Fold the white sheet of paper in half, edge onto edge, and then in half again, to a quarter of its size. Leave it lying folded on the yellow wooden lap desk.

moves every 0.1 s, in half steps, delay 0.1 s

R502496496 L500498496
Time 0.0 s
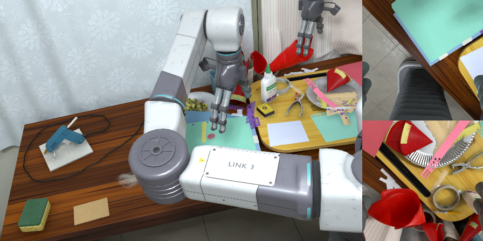C539 R587679563500600500442500419126t500425646i512574647m488574647e676606534 L515665465500600500558500581126t500575645i512426647m488426647e481625380

R500496484500488500500t500502501i500499501m500499501
R493496466500468500500t500508503i500494502m500494502
R487496448500452500500t500504500i500495500m500495500 L502496498
R485494436500442500500t500510503i500492502m500492502
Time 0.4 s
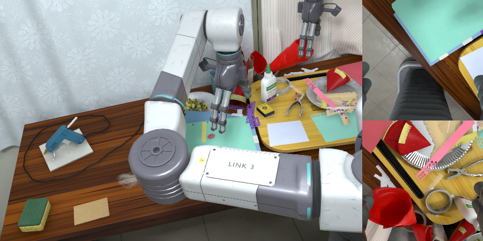C539 R586679559500600500455500411124t500429647i512571648m488571648e676606534 L515665465500600500558500581126t500575645i512426647m488426647e481626380

R483494430500434500500t500498498i500502498m500502498
R483496428500432500500t500500498i500499498m500499498
R481496430500434500500i500499498m500499498
R479498432500434500500t500503499i500497499m500497499
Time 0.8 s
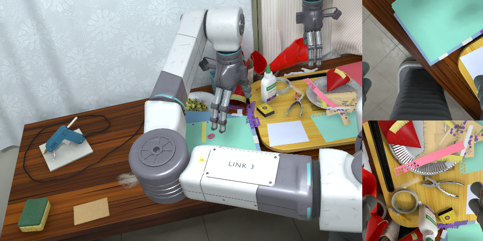C539 R582678544500600500502500400118t500432646i512567647m488567647e674603534 L515665465500600500558500581126t500575645i512426647m488426647e481625380

R477502436500434500500t500504500i500495500m500495500
R475504440500434502500t500504500
R473510445498432502500t500503500i500496500m500496500
R469514449498434500500t500503500i500497500m500497500
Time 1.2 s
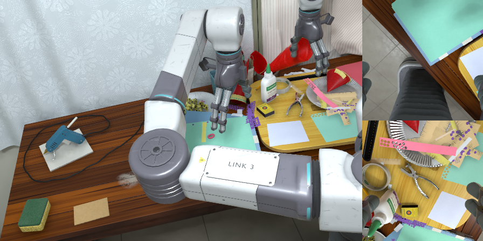C539 R576680531500600500550500414109t500436646i512562647m488562647e668598535 L515665465500600500558500581126t500575645i512426647m488426647e481625380

R465522453500434500500i500497500m500497500
R461530453500434500500t500502500
R459540445500434500500t500508501i500492501m500492501e422488514 L500498496
R459550437500438502500t500501499i500499500m500499500e412494512
